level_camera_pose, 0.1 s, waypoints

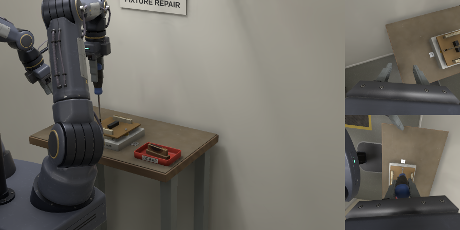R -243 562 1766, 0 100 0, 34 0 94, 29. L -410 650 1853, 34 91 25, 60 0 -80, 58. Base. Camera 769, 0 37 93, 100 0 0
R439641692500600500534500594029 L397662713534591525560500420058 B500500500

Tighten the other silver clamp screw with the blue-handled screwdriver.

R440642692500600500595500530000 L398662713
